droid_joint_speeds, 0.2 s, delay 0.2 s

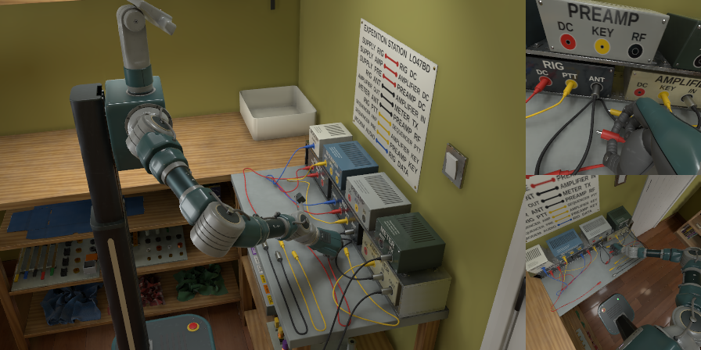R joints 52 67 -86 102 29 -26 94, 539 -232 23, 12 46 -88, 96 -26 -1, 2, tips 18 34 106, 19 57 108, 6 45 62, -10 42 56, -22 42 51. Torso joints 733. Base. Camera 72 -1411 1031, 19 84 -51, 97 -23 -1

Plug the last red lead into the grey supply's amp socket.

[-0.09, -0.12, 0.29, 0.53, -0.20, -0.95, 0.71, 1.00, 0.000, 0.000, 0.000, 0.000, 0.000, 0.000, 0.000, 0.000, 0.000, 0.000, 0.000, 0.000, 0.000, 0.000, 0.000, 0.000, 0.000, 0.000, 0.00]
